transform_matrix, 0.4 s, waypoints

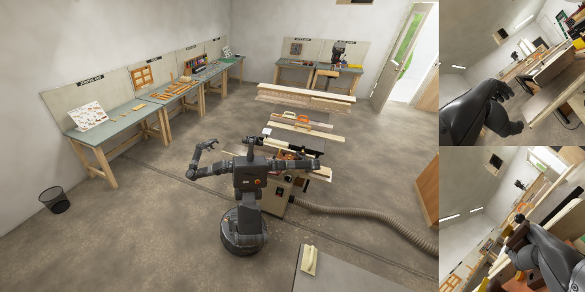R 385 -576 960, 74 67 10, 66 -75 12, 0, tips 15 49 119, 22 49 125, 5 47 123, -13 47 122, -27 53 108. L 482 285 1013, 43 -45 -78, -54 56 -62, 58, tips 15 -10 124, 21 -83 125, 4 -83 125, -13 -83 121, -27 -86 109. Base. Camera -1254 297 2289, 80 -2 -59, -4 -100 -1
right matrix: -0.151 0.656 0.740 0.385 0.023 -0.746 0.666 -0.576 0.988 0.118 0.097 0.960; gripper: 0.000; thumb: 0.015 0.049 0.119; index: 0.022 0.049 0.125; middle: 0.005 0.047 0.123; ring: -0.013 0.047 0.122; little: -0.027 0.053 0.108
left matrix: -0.721 -0.542 0.432 0.482 -0.693 0.562 -0.451 0.285 0.002 -0.625 -0.781 1.013; gripper: 0.058; thumb: 0.015 -0.010 0.124; index: 0.021 -0.083 0.125; middle: 0.004 -0.083 0.125; ring: -0.013 -0.083 0.121; little: -0.027 -0.086 0.109
base: 0.000 0.000 0.000

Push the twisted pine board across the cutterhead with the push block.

right matrix: -0.178 0.658 0.732 0.390 -0.056 -0.749 0.660 -0.565 0.983 0.077 0.170 0.948; thumb: 0.023 0.087 0.090; index: 0.017 0.021 0.108; middle: 0.005 0.036 0.116; ring: -0.013 0.048 0.122
left matrix: -0.721 -0.544 0.429 0.483 -0.693 0.562 -0.452 0.285 0.004 -0.623 -0.782 1.012; index: 0.022 -0.083 0.125; ring: -0.012 -0.084 0.121; little: -0.027 -0.085 0.109
